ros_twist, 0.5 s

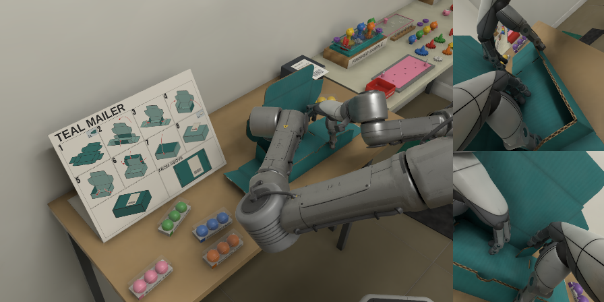R 561 -54 64, 17 -3 -99, 97 -15 17, 101, tips 9 -8 133, 25 108 136, 6 112 134, -11 103 131. L 595 63 18, 12 0 -99, -13 99 -2, 74, tips 11 -6 134, 26 -100 135, 6 -92 135, -11 -96 131. Base. Camera -4 819 916, 55 -49 -68, -66 -75 0

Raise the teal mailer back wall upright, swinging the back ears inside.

right_twist: {linear: {x: 0.002, y: 0.000, z: -0.001}, angular: {x: 0.00, y: 0.00, z: 0.00}}
right_gripper: {position: 0.089}
right_thumb: {thumb_x: 0.000, thumb_y: -0.002, thumb_z: 0.000}
right_index: {index_x: 0.000, index_y: 0.000, index_z: 0.000}
right_middle: {middle_x: 0.000, middle_y: 0.000, middle_z: 0.000}
right_ring: {ring_x: 0.000, ring_y: 0.000, ring_z: 0.000}
left_twist: {linear: {x: 0.000, y: 0.000, z: 0.069}, angular: {x: 0.01, y: 0.00, z: -0.02}}
left_gripper: {position: 0.061}
left_thumb: {thumb_x: 0.002, thumb_y: -0.004, thumb_z: -0.001}
left_index: {index_x: -0.001, index_y: 0.000, index_z: 0.001}
left_middle: {middle_x: 0.000, middle_y: 0.004, middle_z: 0.001}
left_ring: {ring_x: 0.000, ring_y: 0.012, ring_z: 0.000}
cmd_vel: {linear: {x: 0.000, y: 0.000}, angular: {z: 0.000}}
